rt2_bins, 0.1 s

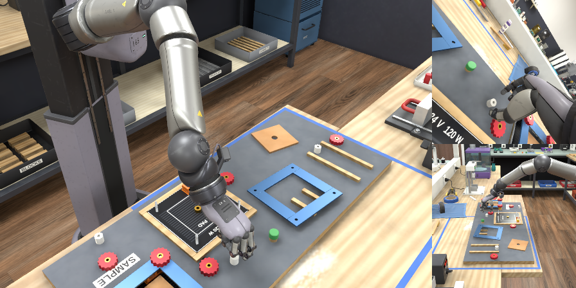R 558 -469 58, 0 0 -100, 92 -40 0, 22, tips 12 15 104, 13 63 105, 5 37 62, -8 34 55. Camera 690 -921 660, -28 74 -61, 94 35 0

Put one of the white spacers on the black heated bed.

0 128 128 127 128 128 128 184 128 128 128 128 128 128 128 128 128 128 128 128
